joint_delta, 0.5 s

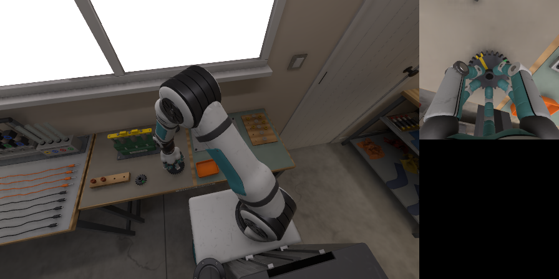R joints -37 40 114 0 26 157, 435 286 33, 0 0 -100, -50 -87 1, 36, tips 0 -26 146, 25 -8 146, 15 21 147, -16 21 147, -25 -8 147. Torso joints 772. Base. Head -12 56. Camera 12 174 854, 55 -12 -83, -21 -98 0

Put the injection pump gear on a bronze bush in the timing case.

R500523494500482500498t500501500i499500500m499498500r501498500l502500500 E499500
